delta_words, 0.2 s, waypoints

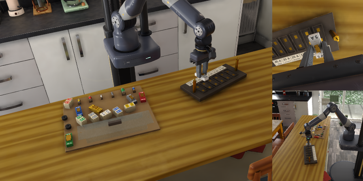R 238 724 1102, 0 100 -1, -84 -1 -54, 25. Base. Camera 823, -5 58 81, 100 9 0

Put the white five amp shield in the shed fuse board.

R left 5 down 20 near 9 cw 2 close 25 B500500500
